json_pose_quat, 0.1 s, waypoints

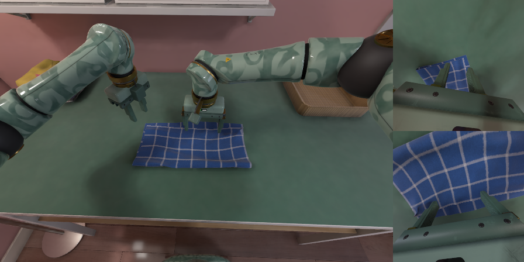R 527 -22 36, 0 0 -100, 8 100 0, 100. L 550 186 85, 1 0 -100, 87 -50 1, 40. Base. Head 0 52. Camera 179 0 459, 62 0 -78, 0 -100 0
{"right": {"position": [0.527, -0.022, 0.036], "rotation": [0.001, 0.041, 0.999, 0.000], "gripper": 0.100}, "left": {"position": [0.550, 0.186, 0.085], "rotation": [0.002, 0.866, 0.500, 0.005], "gripper": 0.040}, "base": [0.000, 0.000, 0.000], "head": [-0.001, 0.901]}

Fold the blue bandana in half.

{"right": {"position": [0.530, -0.018, 0.019], "rotation": [0.000, 0.002, 1.000, 0.000]}, "left": {"position": [0.549, 0.186, 0.084], "rotation": [0.001, 0.865, 0.502, 0.005]}, "head": [-0.001, 0.890]}
